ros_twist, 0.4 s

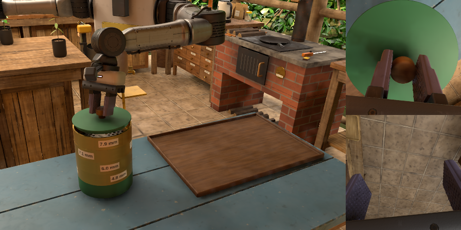R 520 -364 261, 2 1 -100, -32 -95 -2, 94. L 676 264 229, 31 2 -95, 5 -100 0, 29. Base. Camera 1329 708 589, -84 -32 -43, -37 93 4

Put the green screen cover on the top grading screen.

right_twist: {linear: {x: 0.000, y: 0.000, z: 0.000}, angular: {x: 0.00, y: 0.00, z: 0.00}}
right_gripper: {position: 0.094}
left_twist: {linear: {x: 0.000, y: -0.001, z: -0.035}, angular: {x: 0.00, y: 0.00, z: 0.00}}
left_gripper: {position: 0.000}
cmd_vel: {linear: {x: 0.000, y: 0.000}, angular: {z: 0.000}}
